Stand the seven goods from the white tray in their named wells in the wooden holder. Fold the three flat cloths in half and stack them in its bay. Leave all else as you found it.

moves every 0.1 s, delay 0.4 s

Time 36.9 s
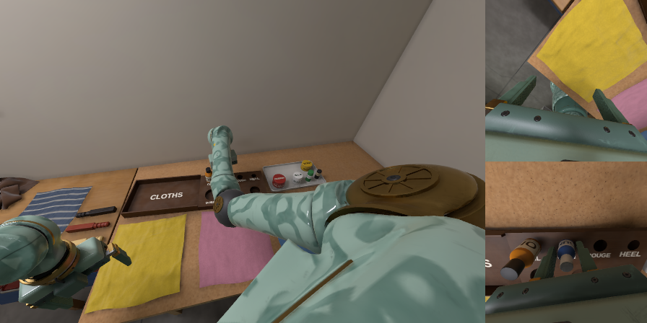C543 R482643376500600500595500532039e496591305 L417622273500600499573500568110e384557210 E457543

R501478500
R501471499
R506467499
R515468500
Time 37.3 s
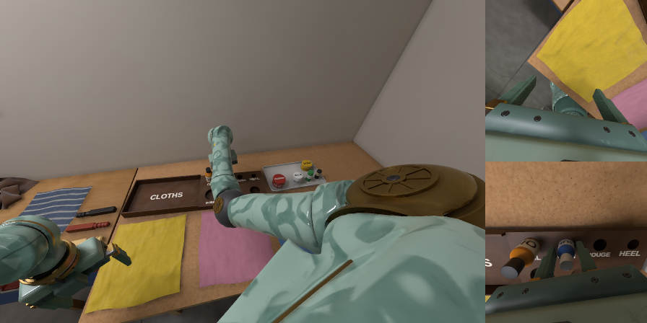C543 R482642376500600500595500532039e496592305 L417622273500600499573500568110e384557210 E457543

R530480500
R543493501499501500500
R549499501
R551500501
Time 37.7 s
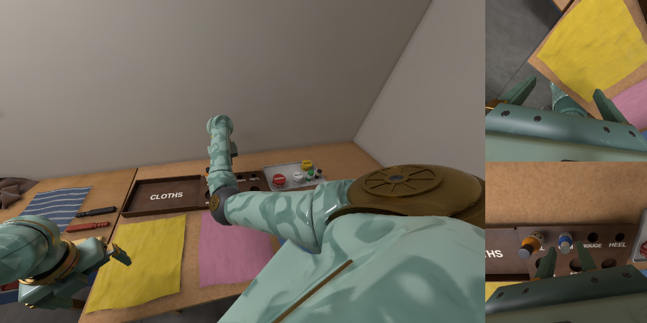C543 R483630376500600501595500532039e493588305 L417622273500600499573500568110e384557210 E457543

R550500500
R550500500
R550500501
R550500501
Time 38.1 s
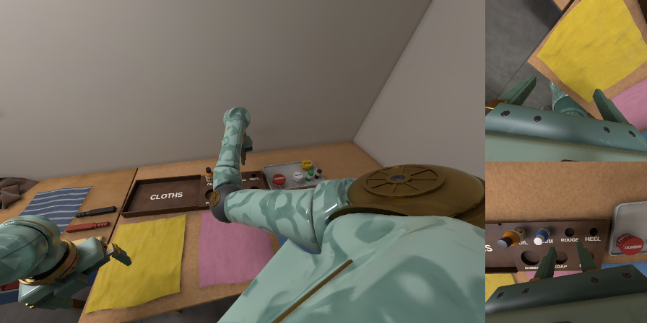C543 R500625377499600500595501532039e494588307 L417622272501600499573500568110e384557210 E457543

R550500500
R550500500
R550499501
R550499501
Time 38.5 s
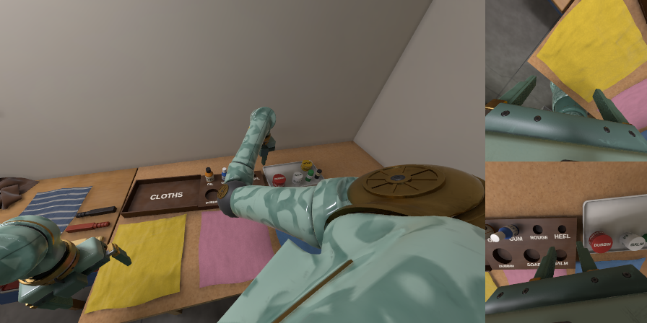C543 R522625377499600501595501532039e498589311 L417622273501600499573500568110e384557210 E457543

R549500501
R549500501
R550500500
R548500500
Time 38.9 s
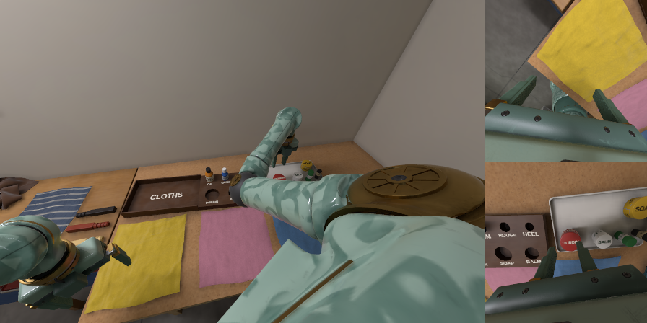C543 R544625377499600501595500532039e506589319 L417622273501600499573500568110e384557210 E457543

R541504500
R532509501
R521518500
R510524500
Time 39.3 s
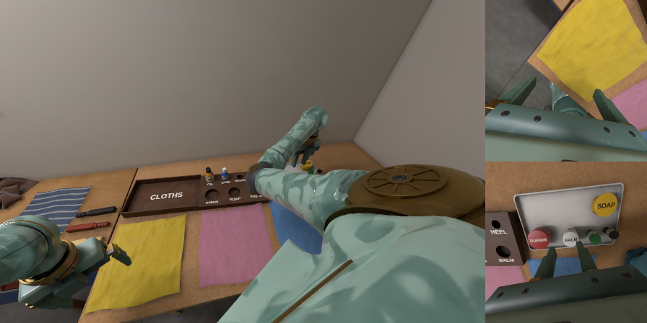C543 R568625378499600500595500532039e521589329 L417622273501600499573500568110e384557209 E457543

R502526500500501500500
R500524500
R500520499500500500500
R500515499
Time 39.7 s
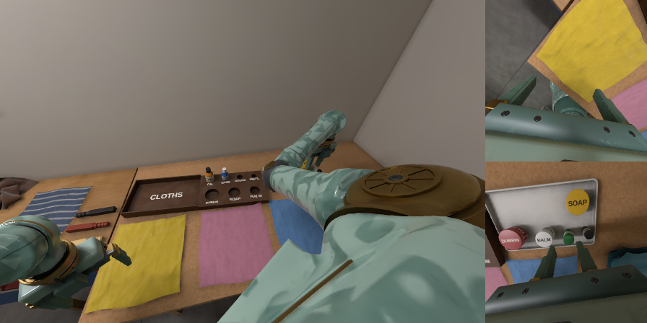C543 R580630378500600500595500532039e529591330 L417622273500600499573500568110e384557210 E457543

R500511500
R500507500
hold
hold
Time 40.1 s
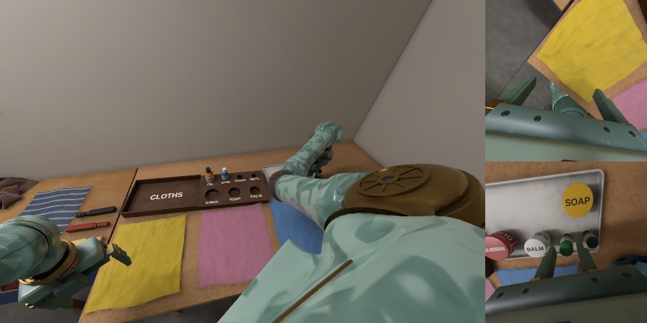C543 R581640378499600500595501531039e533597326 L417622272500600499573500568110e384557210 E457543

hold
R500500500500500500496
hold
R500499499500500500496
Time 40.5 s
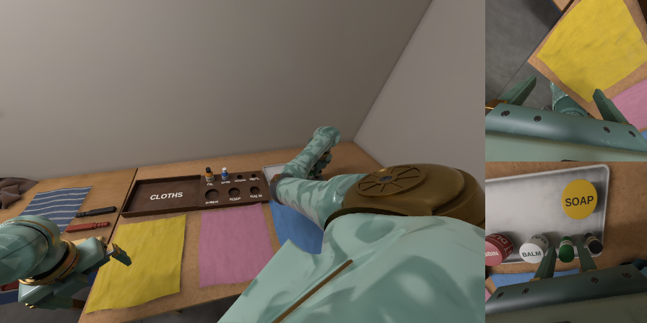C543 R581644378499600500595501531039e533598324 L417622273500600499573500568110e384557210 E457543

R500499499
R500500500500500500496
hold
R500499500500500500496
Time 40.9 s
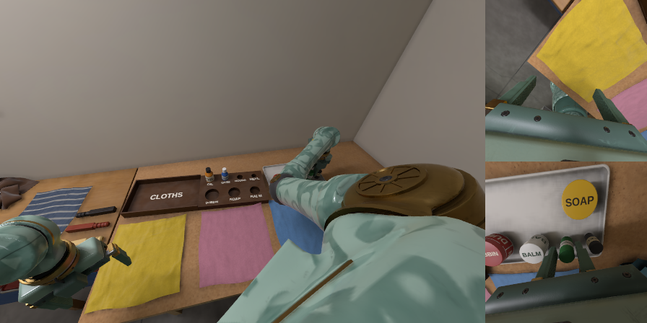C543 R581644378499600500595501531031e533598324 L417622273500600499573500568110e384557210 E457543

hold
R500499499500500500496
hold
hold
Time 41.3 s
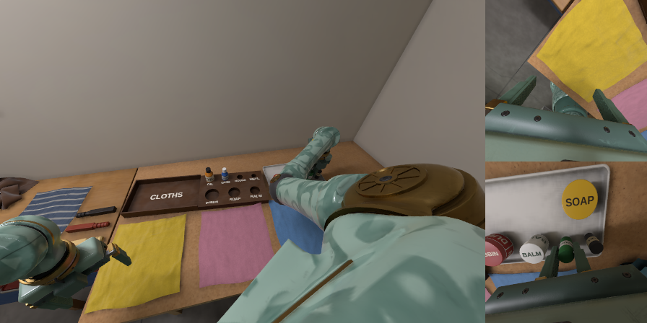C543 R581644378500600500595501531024e533598324 L417622273500600499573500568110e384557210 E457543

hold
R500495500
R500489500
R500480500
R499473499
R493470499
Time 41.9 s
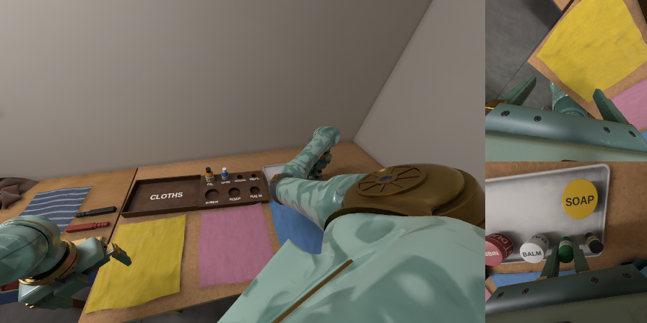C543 R581644378500600500595501531024e533598324 L417622273500600499573500568110e384557210 E457543

R484472499
R470483500
R459494500
R454499499
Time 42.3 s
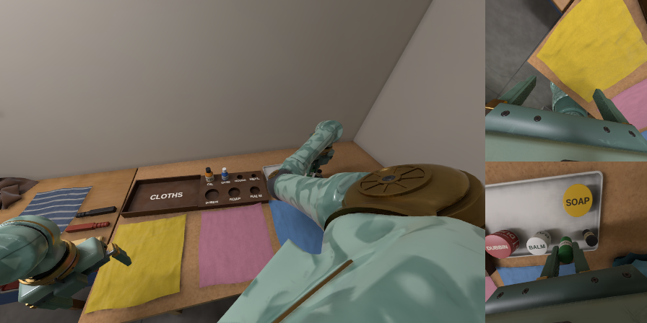C543 R581636378500600500595500531024e531595327 L417622272500600499573500568110e384557210 E457543

R453500499500500500500
R453500500e478504482
R453500500
R453500499500499500500
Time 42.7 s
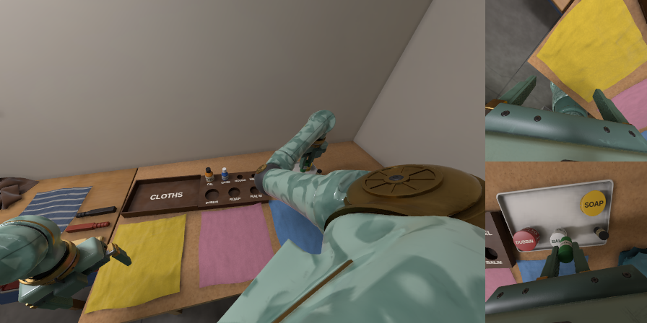C543 R568628378500600500595500531024e520591327 L417622273500600499573500568110e384557210 E457543

R453500499
R453499499
R454499500
R455499500
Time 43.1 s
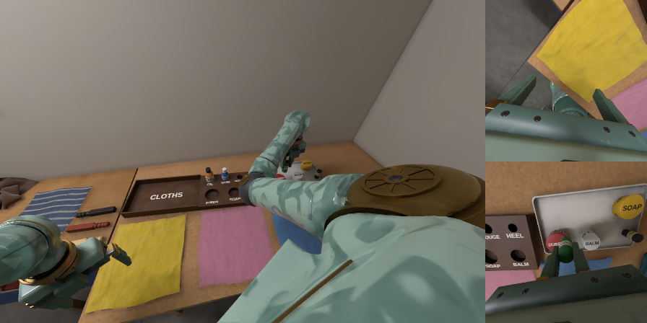C543 R547628378500600500595500531024e510592319 L417622273500600499573500568110e384557210 E457543

R455500500
R457500499
R461500499501500501500
R467500500
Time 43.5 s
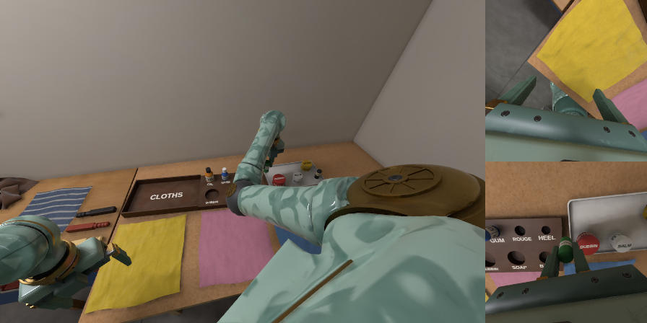C543 R526628378501600500595499532024e502592312 L417622273500600499573500568110e384557210 E457543

R473502500
R482507500
R490512500
R497514500
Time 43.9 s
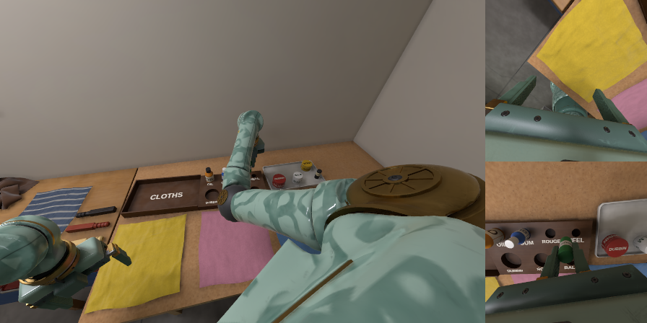C543 R506629377500600500595500532024e497591308 L417622273500600499573500568110e384557210 E457543

R500513499
R500509500
R500506500
hold
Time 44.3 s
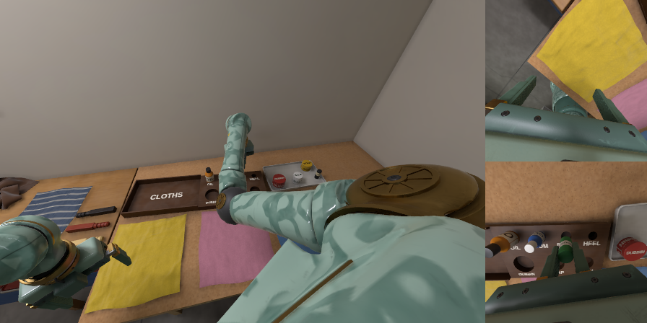C543 R499632378500600500595500532024e498592307 L417622273500600499573500568110e384557210 E457543

hold
hold
R502500500
R503501500
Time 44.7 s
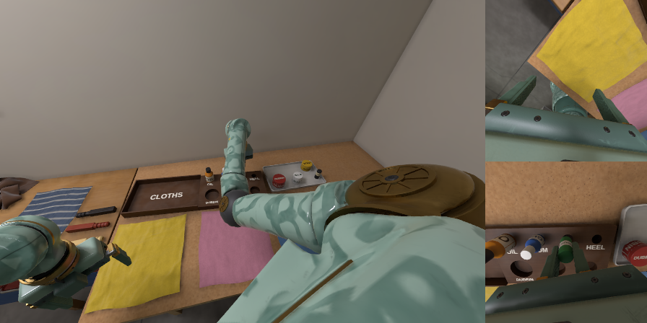C543 R498637378500600500595500532024e499594306 L417622273500600499573500568110e384557210 E457543

hold
R501501500
hold
hold
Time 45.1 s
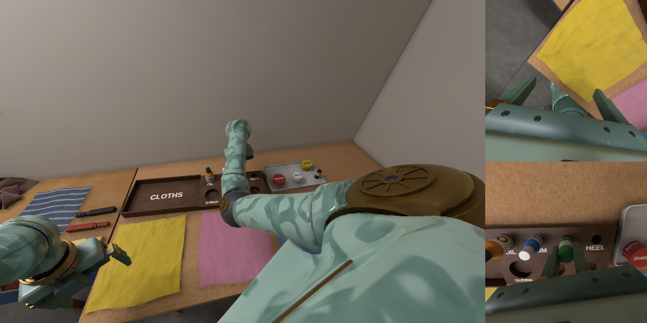C543 R499637378500600500595500532024e499594306 L417622273500600499573500568110e384557210 E457543

R501499499
hold
hold
R500502500
R500504500
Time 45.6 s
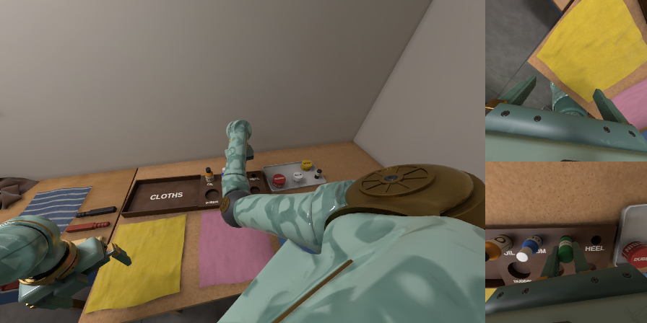C543 R499638378500600500595500532024e500594306 L417622273500600499573500568110e384557210 E457543

R501505499
R501506499
R500506500
R500506500
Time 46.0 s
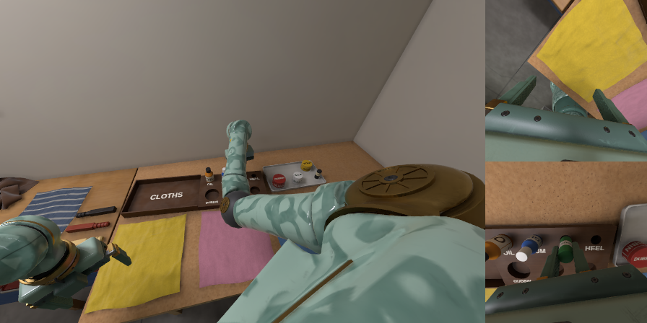C543 R499638378500600500595500532024e500594306 L417622273500600499573500568110e384557210 E457543

R500506500
R500504500
R501502499
R501502499
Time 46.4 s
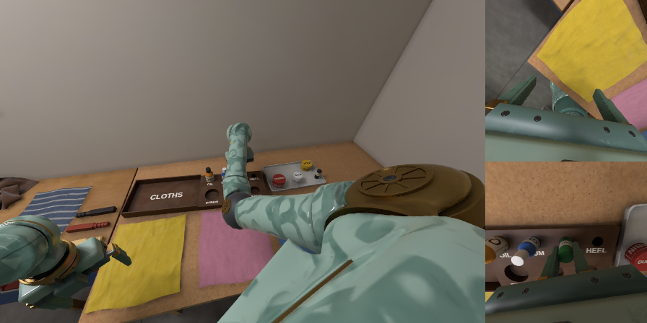C543 R499641377500600500595500532024e501595306 L417622273500600499573500568110e384557210 E457543

hold
hold
R500499500
hold
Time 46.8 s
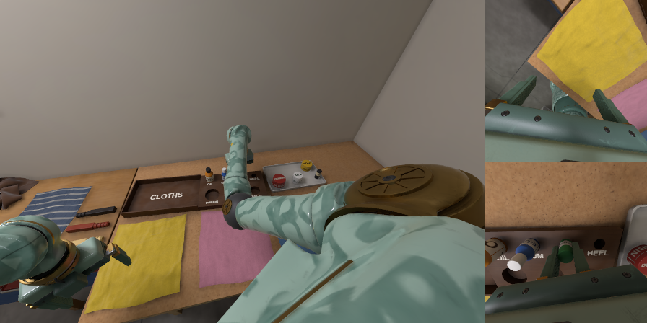C543 R499643377500600500595500532024e501596305 L417622273500600499573500568110e384557210 E457543

R500499500500500500515
hold
hold
hold
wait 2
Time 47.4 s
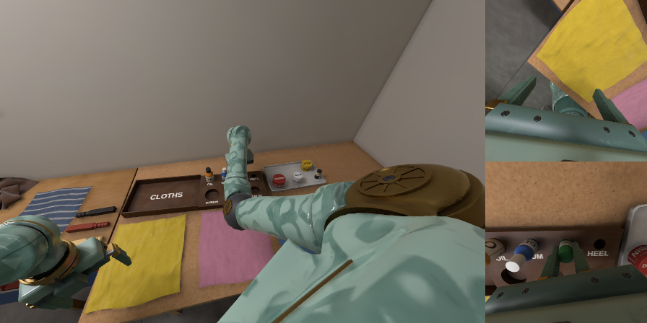C543 R499643377500600500595500532029e501596306 L417622273500600499573500568110e384557210 E457543

R500494499
R500488499
R501480500
R504475500
R515477500
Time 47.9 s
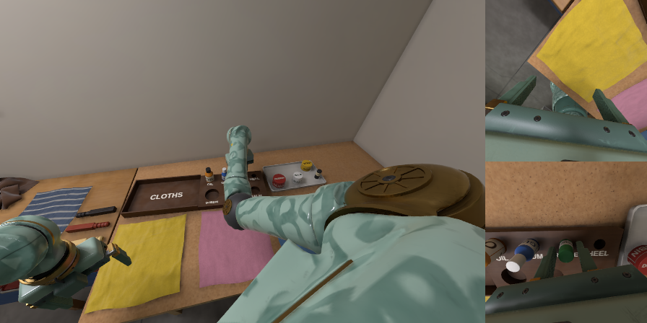C543 R499643377500600500595500532039e501596306 L417622273500600499573500568110e384557210 E457543

R528483501
R539491502
R546497502
R548500502
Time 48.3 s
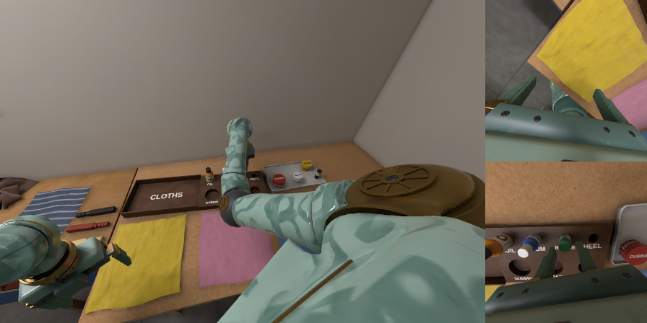C543 R501634378500600500595500532039e499594306 L417622273500600499573500568110e384557210 E457543

R549500502
R548500502
R548500502
R548499502
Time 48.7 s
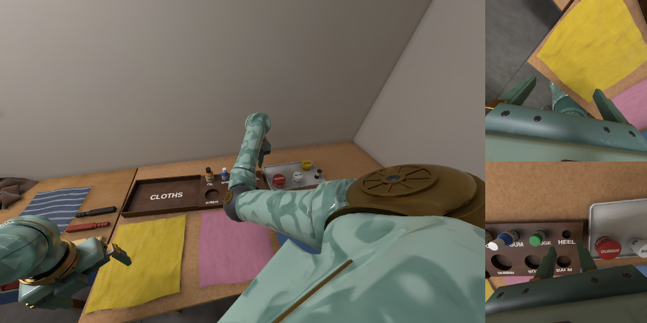C543 R518631378500600500595500532039e501593309 L417622273501600499573500568110e384557210 E457543

R548499502
R548499502
R548500502
R548500502
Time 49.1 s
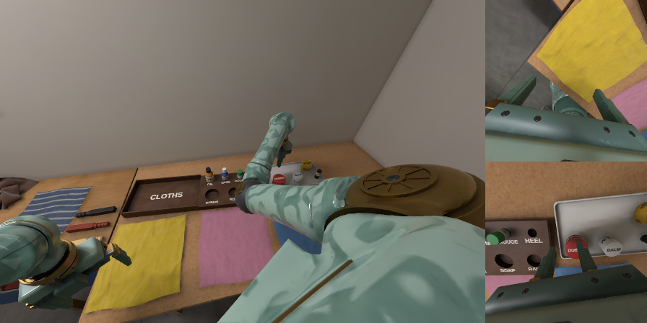C543 R540631380500600500595500532039e508594315 L417622273501600499573500568110e384557210 E457543

R548500502
R548499502
R547499502
R543500501
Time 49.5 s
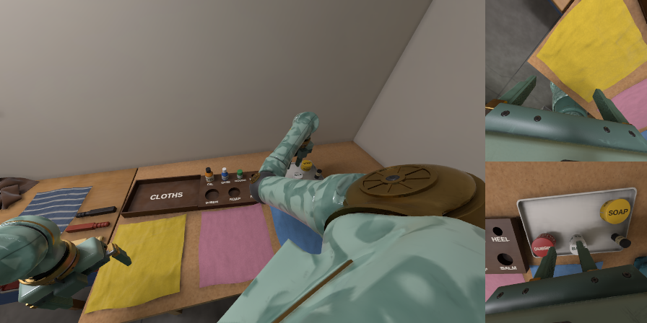C543 R561631381500600500595500532039e519594323 L417622273501600499573500568110e384557210 E457543

R538502501
R528508501
R517515501
R508519501
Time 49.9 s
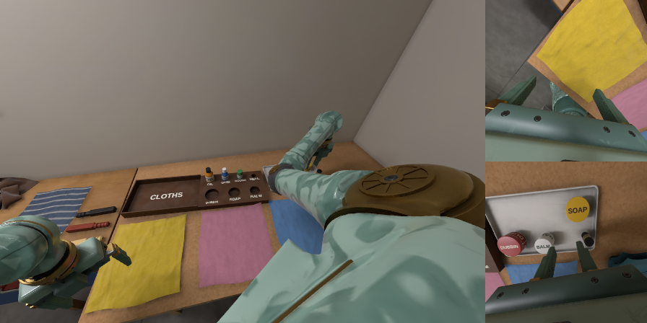C543 R582631382500600500595500532039e532593329 L417622273500600499573500568110e384557210 E457543

R502520500
R500517499
R500514499
R500510500
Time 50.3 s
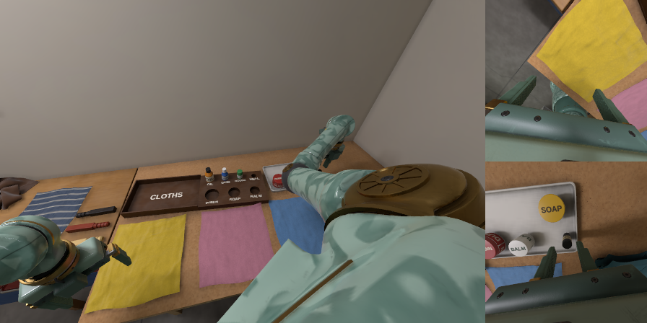C543 R592635382500600500595500532039e543593331 L417622273500600499573500568110e384557210 E457543

R500507500
hold
hold
hold
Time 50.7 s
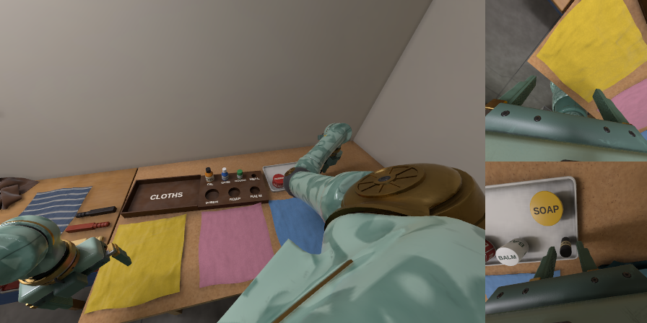C543 R593643382500600500595500532039e544596328 L417622273500600499573500568110e384557210 E457543

R500500500500500500496
hold
R500499499500500500496
R500499499500500500496
R500500500500500500496
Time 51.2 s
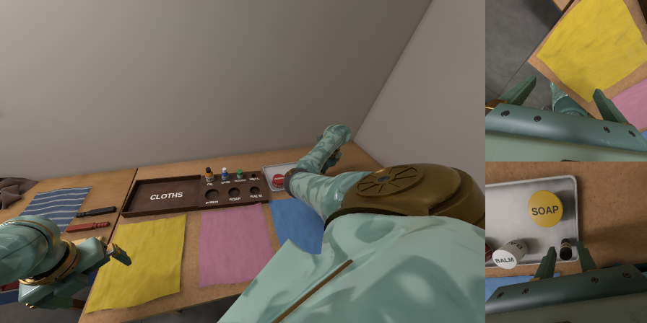C543 R593644382500600501595500532039e544596328 L417622273500600499573500568110e384557210 E457543

R501500500500500500496
R501499500500500500496
R500499499500500500496
R500499499500500500496
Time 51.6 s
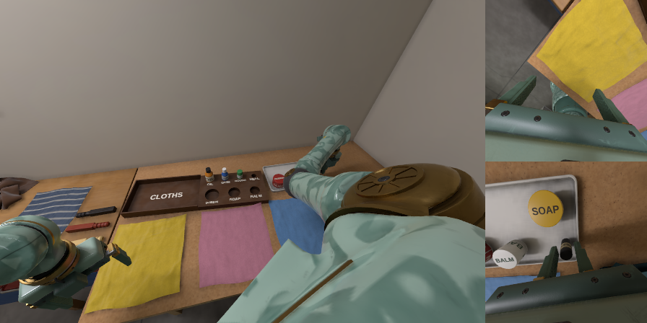C543 R593644382500600501595500532031e544596328 L417622273500600499573500568110e384557210 E457543

R500500500500500500496
R500500500500500500496
hold
R500500500500500500496
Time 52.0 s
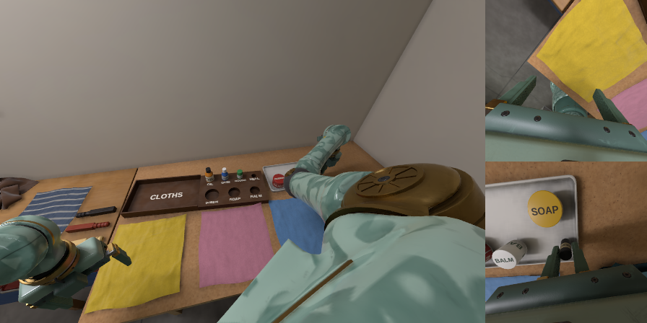C543 R593644382500600500595500532023e544596328 L417622273500600499573500568110e384557210 E457543

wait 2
R500495500
R500488499e501500500
R500478499
R499472499
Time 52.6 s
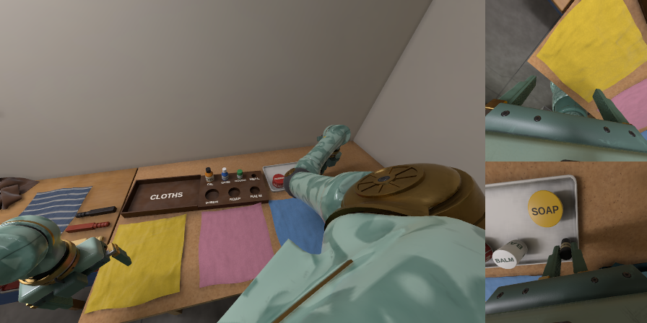C543 R593644382500600500595500532020e544596328 L417622273500600499573500568110e384557210 E457543

R491471500
R480474500
R466484499 L500500500
R456495498e463498495
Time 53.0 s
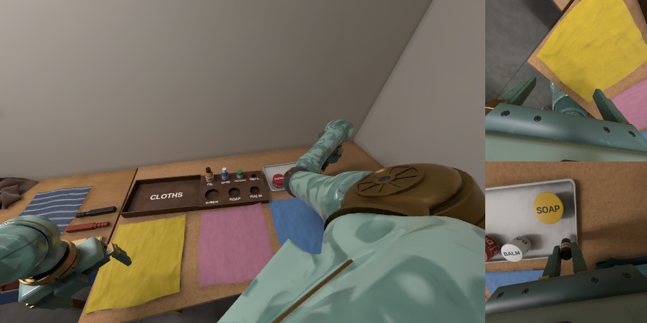C543 R593637382500600501595499532020e544595329 L417622273500600499573500568110e384557210 E457543

R452500498e458496492
R451500498
R451499498
R452499498
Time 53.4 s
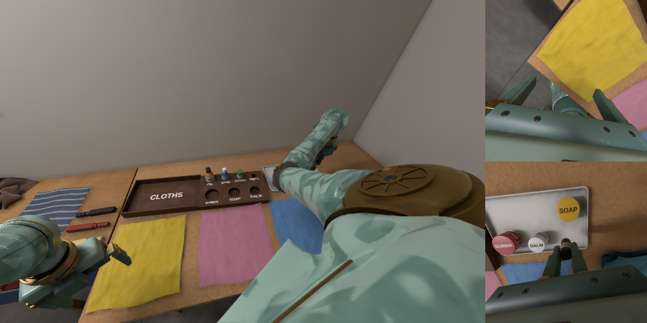C543 R581628382500600501595499532020e536592330 L417622273500600499573500568110e384557210 E457543

R451500498
R451500498
R451500498
R452499499
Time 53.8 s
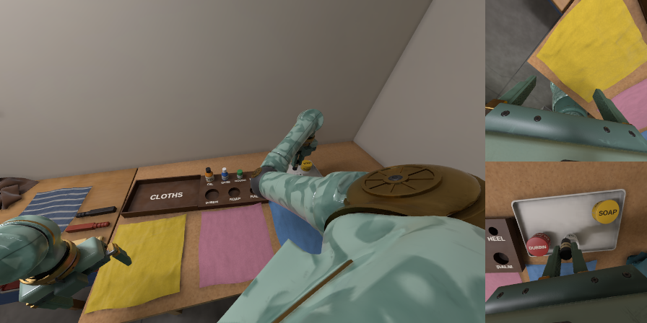C543 R560628381501600501595499532020e519592325 L417622273500600499573500568110e384557210 E457543

R456499499
R459500498
R464501498
R470502499
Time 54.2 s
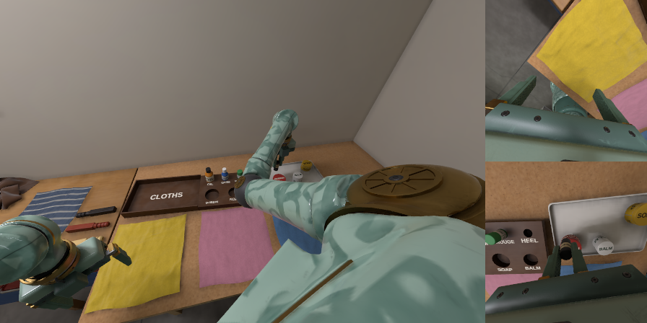C543 R535629380501600500595499532020e506591317 L417622273500600499573500568110e384557210 E457543

R479507499
R488512500
R495514500
R499514500
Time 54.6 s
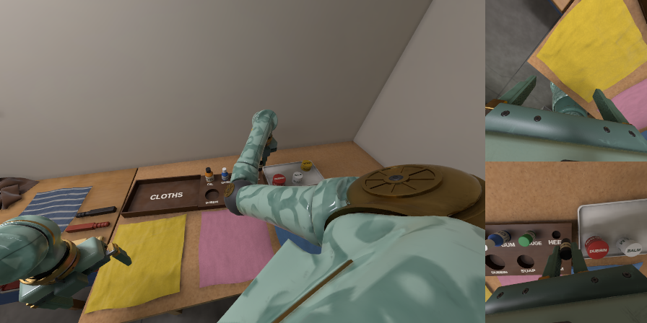C543 R520629380501600500595500532020e502591313 L417622273500600499573500568110e384557210 E457543

R501511500
R501506500
hold
hold
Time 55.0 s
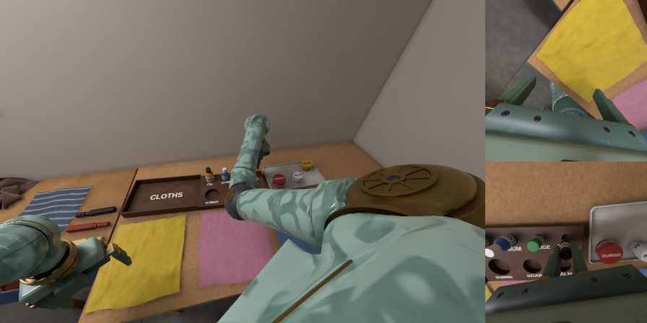C543 R516634380500600500595500532020e502593310 L417622273500600499573500568110e384557210 E457543

hold
R501502500
R501505500
R500507500
R500507500
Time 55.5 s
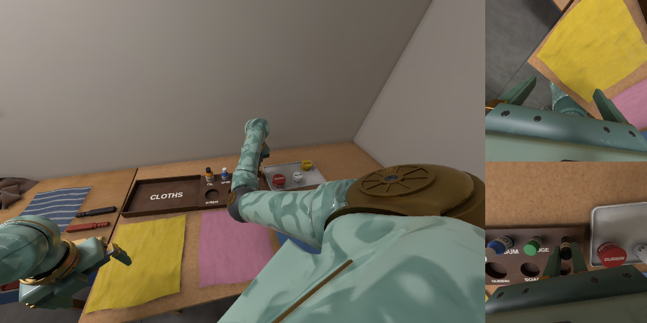C543 R516637380500600500595500532020e503595310 L417622273500600499573500568110e384557210 E457543

R500507500
R501507500
R501507500
R500506499
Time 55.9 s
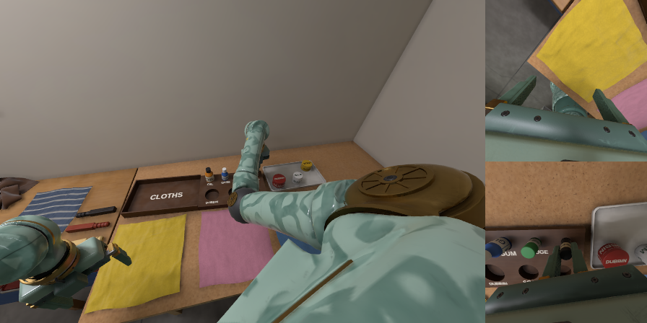C543 R516639380500600500595500532020e504596310 L417622273500600499573500568110e384557210 E457543

R500504499
hold
R500500500
hold
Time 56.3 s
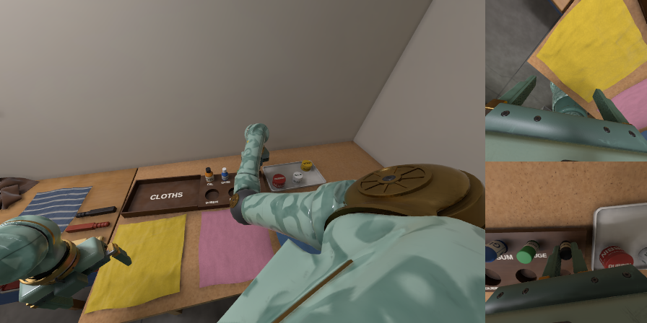C543 R516643380500600500595500532020e505597309 L417622273500600499573500568110e384557210 E457543

hold
R500500500500500500516
hold
hold
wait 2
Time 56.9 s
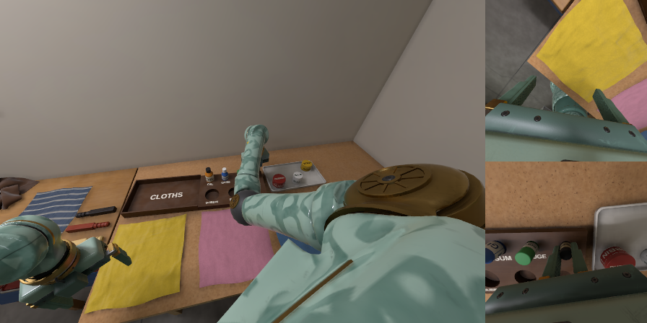C543 R516644380500600500595500532020e506597309 L417622273500600499573500568110e384557210 E457543

hold
R500495499500500500540
R501489499
R501482500
R505478499
R516481495
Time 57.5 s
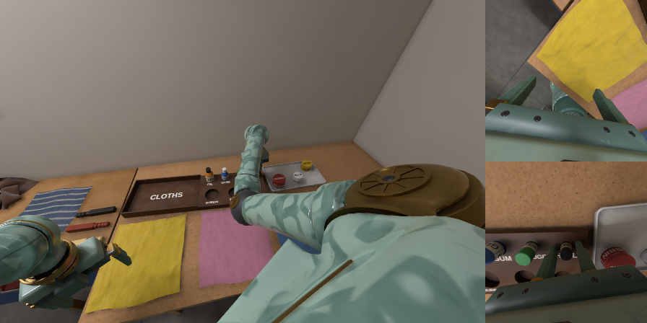C543 R516643380500600500595500532036e506597309 L417622273500600499573500568110e384557210 E457543

R529487492
R538494490
R542498489
R541501489
